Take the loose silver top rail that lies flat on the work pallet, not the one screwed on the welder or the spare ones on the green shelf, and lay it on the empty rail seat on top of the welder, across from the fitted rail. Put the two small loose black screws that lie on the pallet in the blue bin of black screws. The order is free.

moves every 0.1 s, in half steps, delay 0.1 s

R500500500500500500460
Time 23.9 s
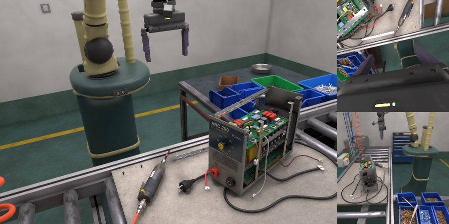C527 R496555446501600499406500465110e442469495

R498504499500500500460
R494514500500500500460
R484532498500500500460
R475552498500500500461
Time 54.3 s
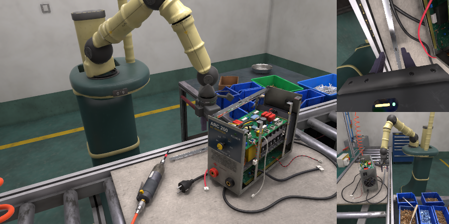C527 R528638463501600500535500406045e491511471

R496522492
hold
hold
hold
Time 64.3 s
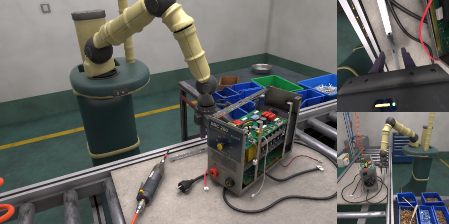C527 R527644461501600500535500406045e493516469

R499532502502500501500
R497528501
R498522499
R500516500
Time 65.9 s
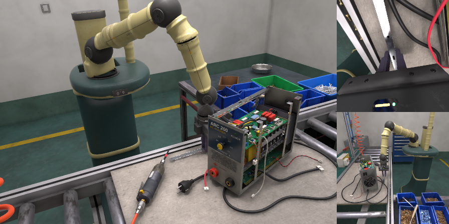C527 R527653461501600501534501406017e497523468

R504460508
R504458508
R502462507
R502476505
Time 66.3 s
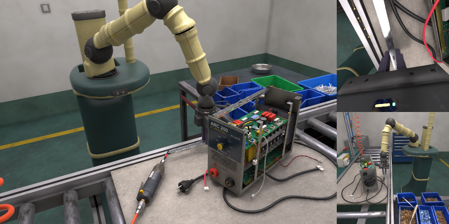C527 R528645463501600501534501406017e494517469

hold
hold
hold
hold
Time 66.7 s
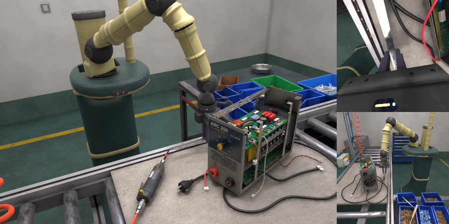C527 R528643463501600501535501406017e493514470

R500488500
R503474499
R503452499
R503430499
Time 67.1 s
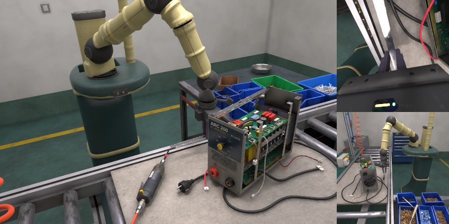C527 R528639463501600501535501406017e492513470

R505408498
R508396494
R515394493
R523396489500498500500
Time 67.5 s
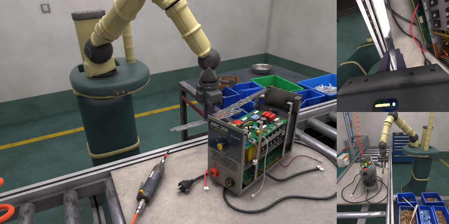C527 R530619462501600501534500406017e483501472

R527396484496494499500
R530398481491488497500
R535406474485482495500
R544420465481476493500
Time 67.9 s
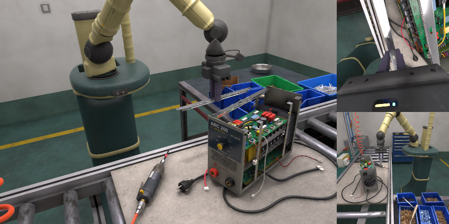C527 R536596458503600496541495409017e476491476

R559436449480474491500
R569452438480476491500
R578462430484478492500
R583468428488484492500
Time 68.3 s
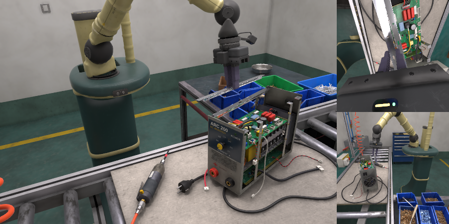C527 R549583446510598483556480420017e476490478

R579480426492490493500
R577494428495494496500
R565514436
R550532450
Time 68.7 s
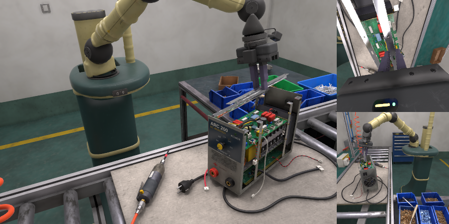C527 R566580430515597480561475425017e486504471

R533544467
R517550481
R507540492
R500526500
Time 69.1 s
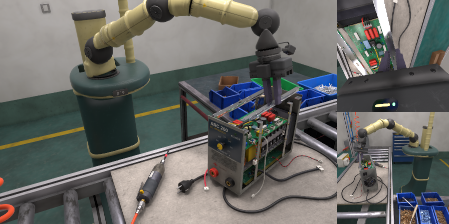C527 R573590424515597479561474425017e494518468

R497512501
hold
hold
hold
hold
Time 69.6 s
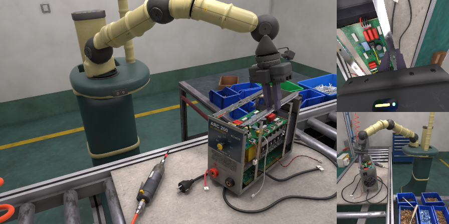C527 R573593424515597479561474425017e495520467

hold
R499496502
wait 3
R498500499
R499504497
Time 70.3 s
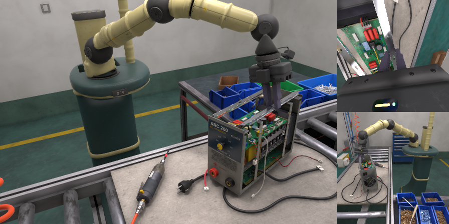C527 R573592424515597479561474425017e494519467

R499506497
R499510497499500502500
R497512497
R499510497
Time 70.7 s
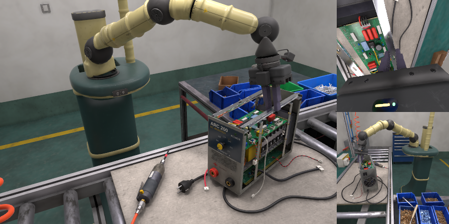C527 R572594423514597479561474425017e495520467

hold
R501500498
R503500497
R504500495
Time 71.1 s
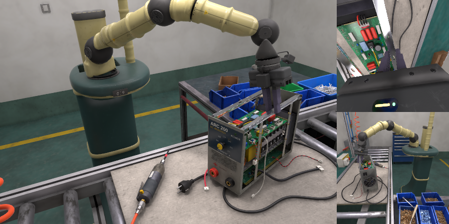C527 R572595422514597479561475425017e495521467

R504500495
R501500496500500500500
R501502496503500503500
R501504496508500507500
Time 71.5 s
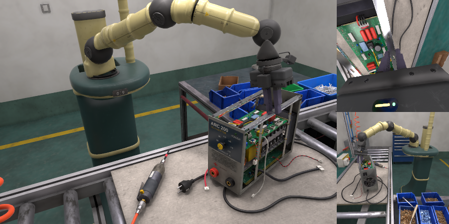C527 R573596422513597480561476424017e496523466

R503504499508500507500
R502504501507500505500
R501502503505500504500
R499504502505500504500
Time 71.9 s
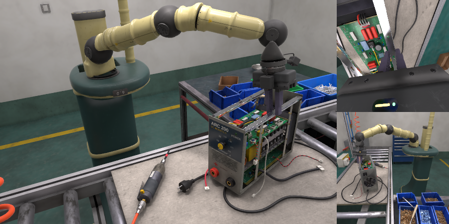C527 R573596422508599486562484423017e499531466

hold
hold
hold
hold
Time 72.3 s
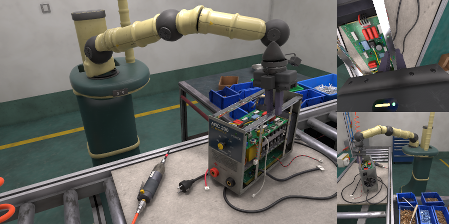C527 R573597422507599488562486423017e500534466

hold
hold
hold
hold
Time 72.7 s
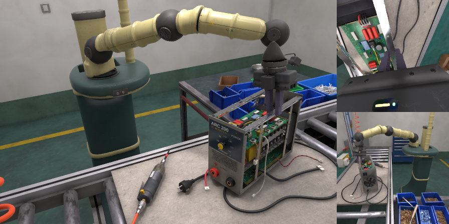C527 R573597422507599488562486423017e500534466

hold
hold
hold
hold
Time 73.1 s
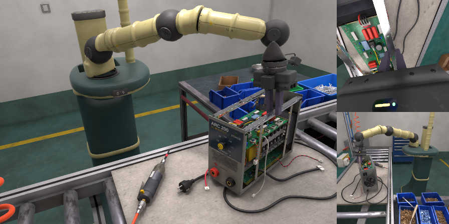C527 R573597422507599488562486423017e500534466

hold
hold
hold
hold
hold
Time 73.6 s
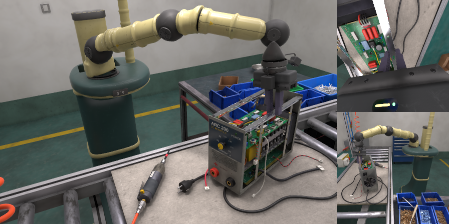C527 R573597422507599488562486423017e500534466

hold
hold
hold
hold
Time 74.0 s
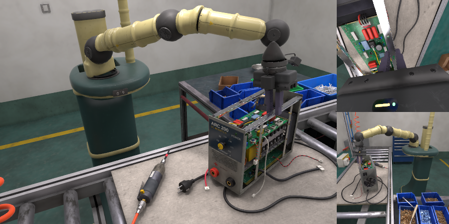C527 R573597422507599488562486423017e500534466

hold
hold
hold
hold
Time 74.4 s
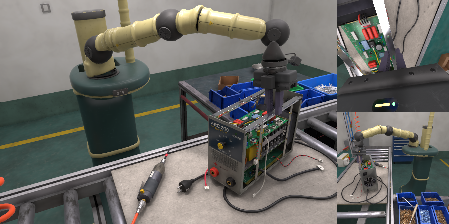C527 R573597422507599488562486423017e500534466

hold
hold
hold
hold
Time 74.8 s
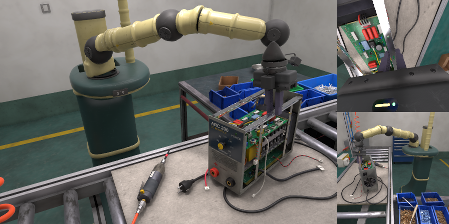C527 R573597422507599488562486423017e500534466

hold
hold
hold
hold
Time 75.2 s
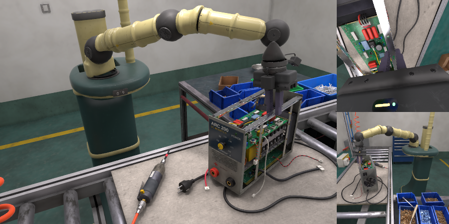C527 R573597422507599488562486423017e500534466

hold
hold
R500498500
hold
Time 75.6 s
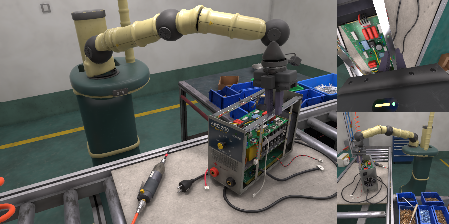C527 R573597422507599488562486423017e500534466

hold
hold
R500500500500500500521
hold
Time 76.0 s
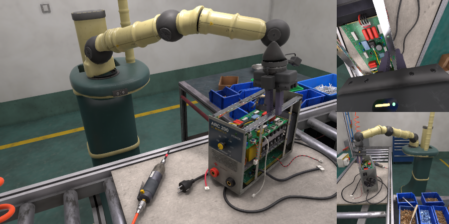C527 R573596422507599488562486423017e500534466

hold
hold
hold
R500494500
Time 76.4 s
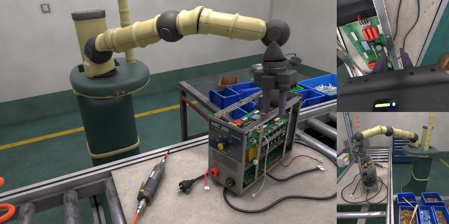C527 R573597422507599488562486423038e501534466

R499484502500500500512
R497466503
R494446504500500500525
R491430507
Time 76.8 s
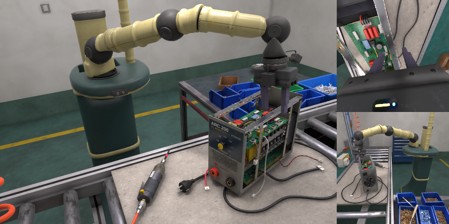C527 R573593423507599488562486423050e500533467

R486422510
R485430507
R485446505
R490470503
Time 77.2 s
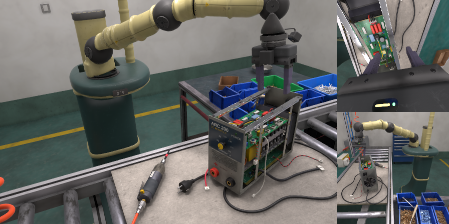C527 R570577424507599488562486423070e498525468

hold
R500498500
hold
hold
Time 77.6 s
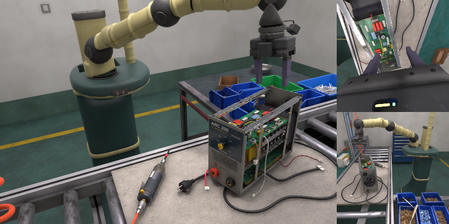C527 R569573424507599488562486423070e497523469

hold
hold
hold
hold
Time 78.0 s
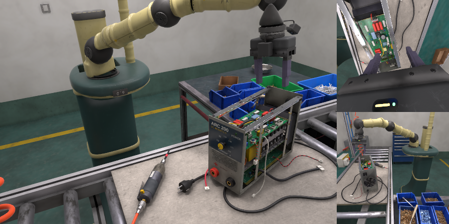C527 R569573424507599488562486423070e497523469

hold
hold
hold
hold
hold
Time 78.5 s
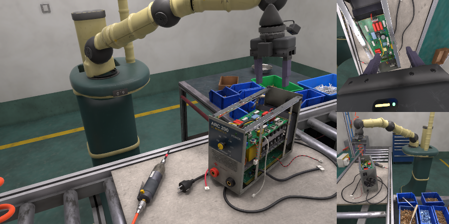C527 R569573424507599488562486423070e497523469

hold
hold
hold
hold
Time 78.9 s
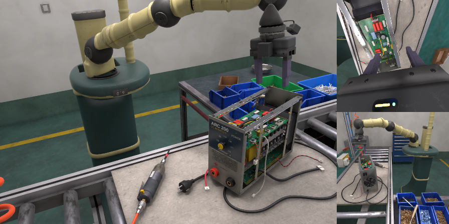C527 R569573424507599488562486423070e497523469

hold
hold
hold
hold
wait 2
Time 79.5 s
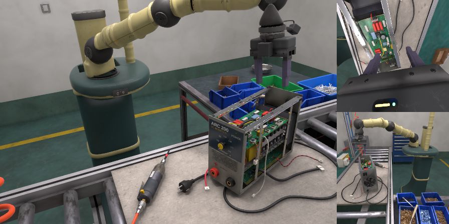C527 R569573424507599488562486423070e497523469

hold
hold
hold
hold
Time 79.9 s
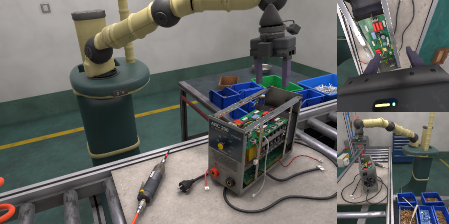C527 R569573424507599488562486423070e497523469

hold
hold
hold
hold
hold
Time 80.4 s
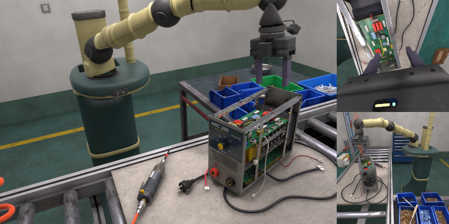C527 R569573424507599488562486423070e497523469

hold
hold
hold
hold
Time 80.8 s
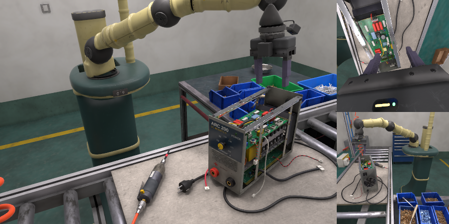C527 R569573424507599488562486423070e497523469

hold
hold
hold
hold
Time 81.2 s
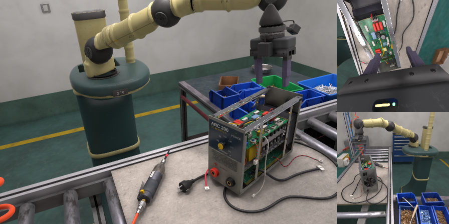C527 R569573424507599488562486423070e497523469

hold
hold
hold
hold
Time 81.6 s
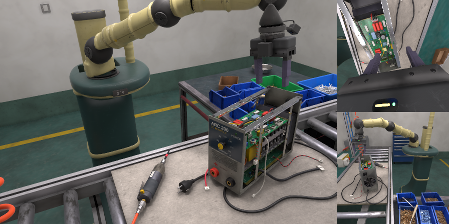C527 R569573424507599488562486423070e497523469

hold
hold
hold
hold
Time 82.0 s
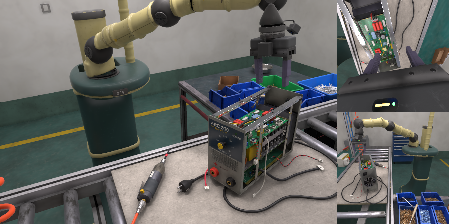C527 R569573424507599488562486423070e497523469

done
